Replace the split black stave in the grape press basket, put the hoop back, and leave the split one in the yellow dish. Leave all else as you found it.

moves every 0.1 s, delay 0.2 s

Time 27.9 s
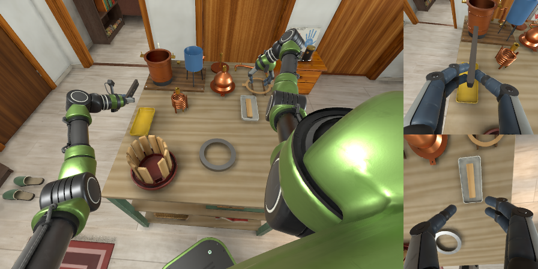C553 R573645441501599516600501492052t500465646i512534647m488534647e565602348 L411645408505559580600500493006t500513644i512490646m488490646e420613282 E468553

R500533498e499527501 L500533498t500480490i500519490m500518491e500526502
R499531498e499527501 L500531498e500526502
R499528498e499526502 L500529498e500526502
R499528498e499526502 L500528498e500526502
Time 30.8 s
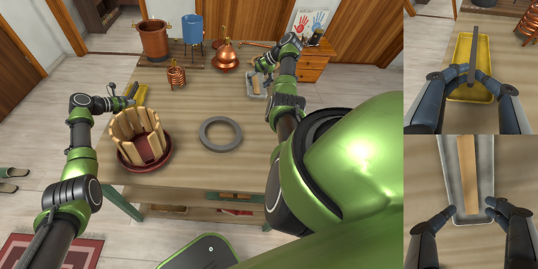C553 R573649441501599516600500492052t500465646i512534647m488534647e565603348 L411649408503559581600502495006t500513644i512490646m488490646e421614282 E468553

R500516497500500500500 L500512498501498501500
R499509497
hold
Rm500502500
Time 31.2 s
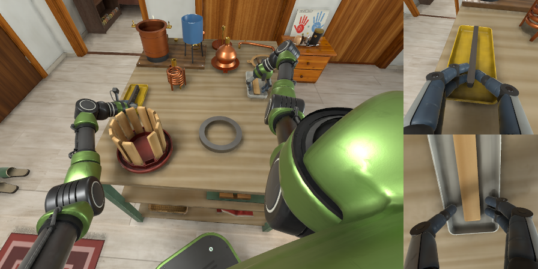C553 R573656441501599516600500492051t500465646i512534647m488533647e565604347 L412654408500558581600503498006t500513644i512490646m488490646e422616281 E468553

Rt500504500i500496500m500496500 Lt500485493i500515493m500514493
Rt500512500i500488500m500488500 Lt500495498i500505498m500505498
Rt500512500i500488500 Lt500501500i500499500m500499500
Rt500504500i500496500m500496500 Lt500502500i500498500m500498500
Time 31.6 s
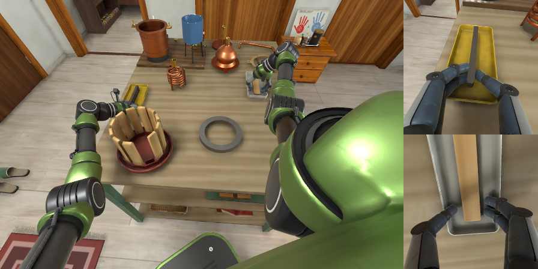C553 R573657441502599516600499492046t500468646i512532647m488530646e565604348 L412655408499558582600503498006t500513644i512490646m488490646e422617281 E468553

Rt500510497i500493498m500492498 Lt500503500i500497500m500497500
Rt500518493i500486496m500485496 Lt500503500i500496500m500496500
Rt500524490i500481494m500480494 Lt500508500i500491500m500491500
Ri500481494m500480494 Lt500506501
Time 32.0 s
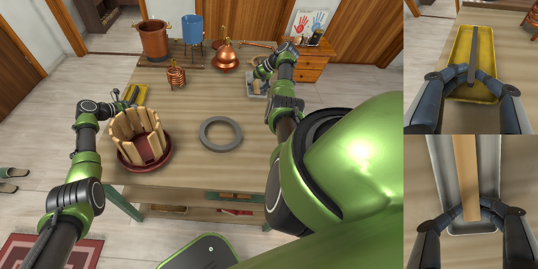C553 R573657441502599516600499492028t500478645i512523646m488524646e565604348 L412655408499558582600504498012t500516645i512487647m488487646e422617281 E468553

Rt500521491 Li500494500m500494500
hold
hold
hold
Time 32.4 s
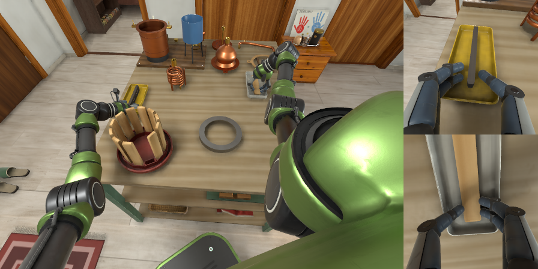C553 R573657441502599516600499492026t500480644i512523646m488523646e565604347 L412655408499558582600504498027t500523645i512479647m488479646e422617281 E468553

R499500498 L500498498
R499496498e500491502 L500494498e499491502
R499489498e500484502 L500487498e499485502
R499480499e500476502 L499479499e499476502
R500471498t500515494i500486495m500485495e500471502 L499472498e499472502
R500464498t500514495i500487496m500486496e500468502 L500465498e499469502
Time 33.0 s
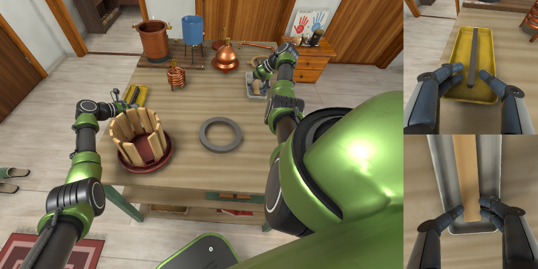C553 R573658440502599515600500492026t500480644i512523646m488523646e565605347 L412655408499558582600503498028t500523645i512478647m488478646e422617280 E468553

R500462498e500467502 L500463498e499467502
R499464498e499466502 L500465498e499467502
R499467498e499466502 L500468498e499466502
R499467498e499466502 L500467498e499466502
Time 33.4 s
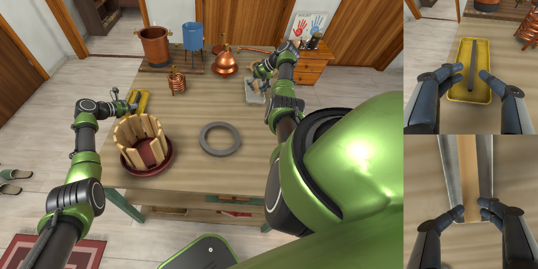C553 R573656441501599516600500492024t500480644i512519645m488523646e565605347 L411653408499558582600504498028t500523645i512478647m488478646e422618281 E468553

R499467498e499465502 L500468498e499466502
R500467498e500465502 L500468498e499465503
R500467498t500512496i500491497m500485495e500465502 L500467498e499465503
R500468498e500465502 L500468498e499465503
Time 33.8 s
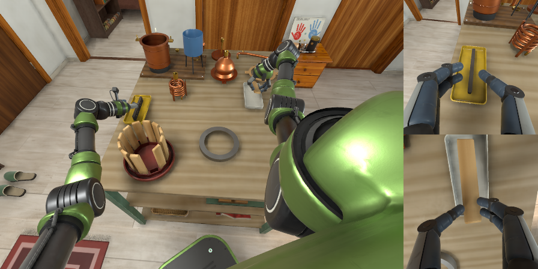C553 R573656440501599515600500492024t500480644i512519645m488523646e565606347 L411653408499558582600504498028t500523645i512478647m488478646e422618280 E468553

R499468498e499465502 L500468498e499465503
R499467498e499465502 L500468498e499465503
R499467498e499465502 L500468498e499465503
R499466498e500465502 L500467498e499465503
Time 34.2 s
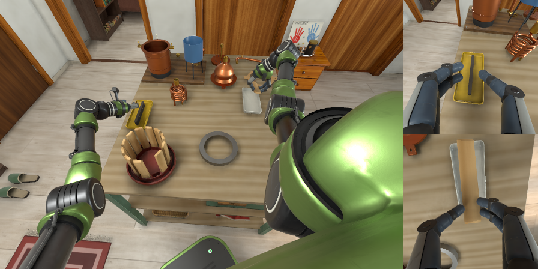C553 R573656440501599516600500492023t500480644i512519645m488523646e565606347 L411653408499558582600504498028t500523645i512478647m488478646e422618280 E468553

R500469498e500465502 L500469498e499465503
R500473498e500466502 L500473498e499465503
R500480498e500472502 L500481498e499471503
Rt500511497i500493497m500486496 L500488498
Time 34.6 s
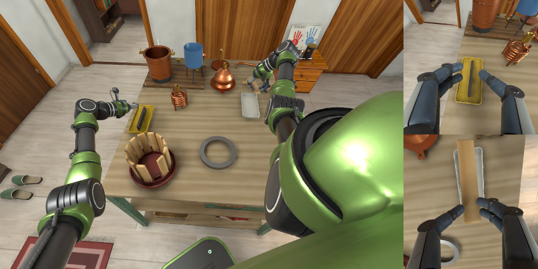C553 R573656440501599516600500492023t500480644i512518645m488522646e565606347 L412654408499558582600503498028t500523645i512478647m488478646e422618280 E468553

hold
R499497498
Rm500487496
hold
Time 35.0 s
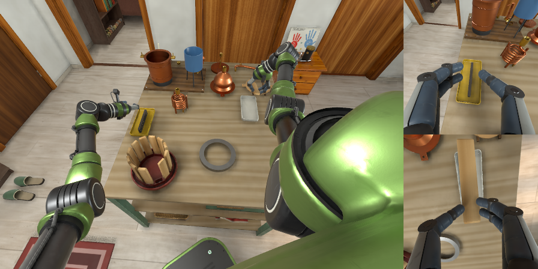C553 R573658441501599515600500492022t500480644i512518645m488522646e565604347 L411655408499558582600503498028t500523645i512478647m488478646e422617280 E468553

Rt500510497i500494498m500489496
Rt500509497
Ri500495499m500489497
R499500495
R499502492501501499500
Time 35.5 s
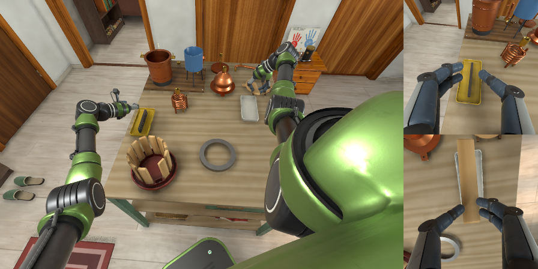C553 R573658440501599516600500492022t500480644i512518645m488521646e565605347 L412655408499558582600504498028t500523645i512478647m488478646e422617280 E468553

R498506485501502498500
R497510478502503498500t500508498i500495498m500489497
R496515470503503497500
R495520463504503497500m500490497
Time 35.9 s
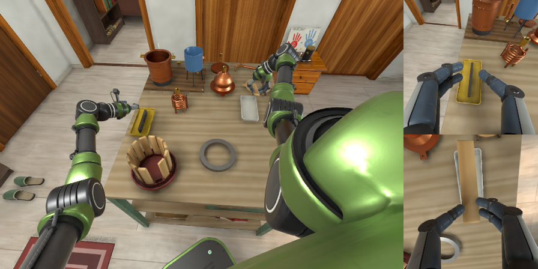C553 R573659439502599516600499491021t500481644i512517645m488521646e564608345 L412655408499558582600504498028t500523645i512478647m488478646e422617280 E468553

R495523458505504497500t500507498i500496499
R494525455505504496500i500497499m500491497
R494525454505505496500t500506498
R494525454505505496500t500506499m500492498
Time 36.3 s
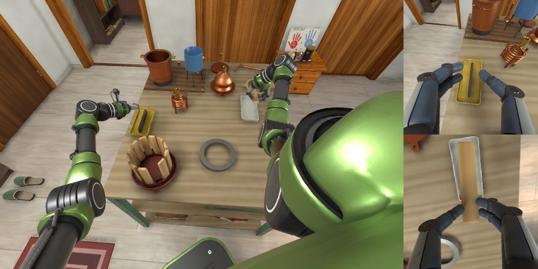C553 R572664429506598520599497488021t500480645i512517645m488521646e561624334 L412655408499558582600503498028t500523645i512478647m488478646e422617280 E468553

R494525455505505496500i500498499
R494526455505505496500t500504499i500501500m500493498
R494526455505505496500t500497501i500504502m500502501
R494526455504505496500
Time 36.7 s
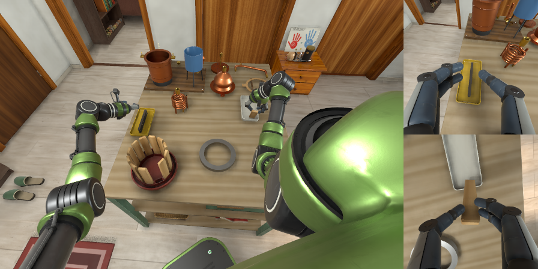C553 R570673416511596525598493482016t500483644i512515644m488517645e557639319 L412655408499558582600503498028t500523645i512478647m488478646e422617281 E468553

R494526455504504496500i500503502m500504502
R494526455505504496500
R494526456505504496500
R495525457505505497500
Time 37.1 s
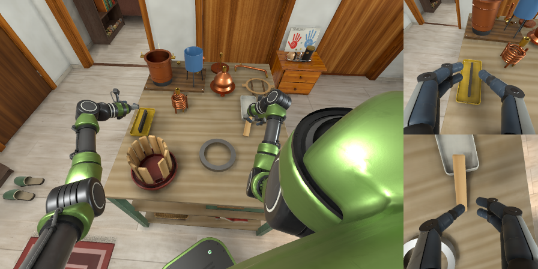C553 R569681402517594529597490477021t500481645i512518646m488519646e552649302 L412655408499558582600503498028t500523645i512478647m488478646e422617281 E468553

R496523462504504497500
R496521467504504497500
R497520476
R497520483
